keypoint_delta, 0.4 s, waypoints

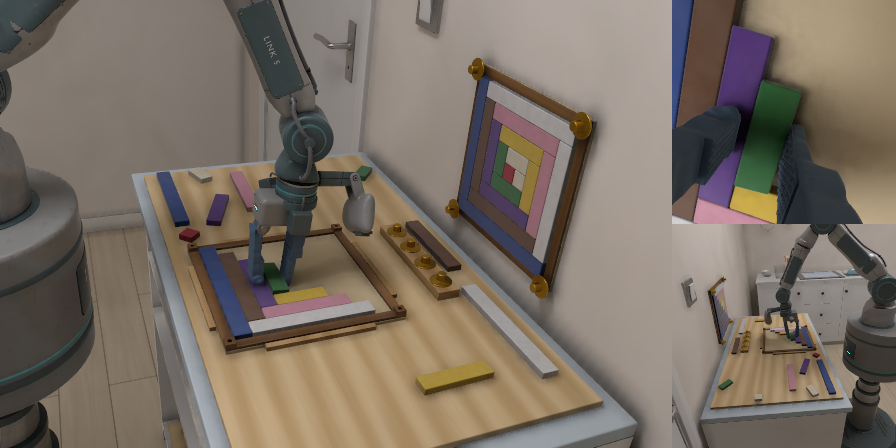R -48 612 918, -11 99 -4, 92 12 36, 34. Base. Camera 1446, 3 49 87, 100 -6 0

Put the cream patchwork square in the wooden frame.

R504489504500499499500499499 B500500500
